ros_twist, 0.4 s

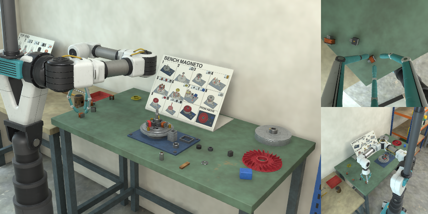R 387 34 44, 0 0 -100, -95 -31 0, 39, tips 0 -26 199, 22 13 199, -22 13 200. Base. Camera -921 -1222 791, 79 49 -38, 53 -85 1

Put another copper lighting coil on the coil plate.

twist: {linear: {x: -0.002, y: -0.002, z: -0.007}, angular: {x: 0.00, y: 0.00, z: -0.01}}
gripper: {position: 0.038}
thumb: {thumb_x: 0.000, thumb_y: 0.006, thumb_z: 0.000}
index: {index_x: -0.006, index_y: -0.004, index_z: 0.000}
middle: {middle_x: 0.005, middle_y: -0.004, middle_z: 0.000}
cmd_vel: {linear: {x: 0.000, y: 0.000}, angular: {z: 0.000}}
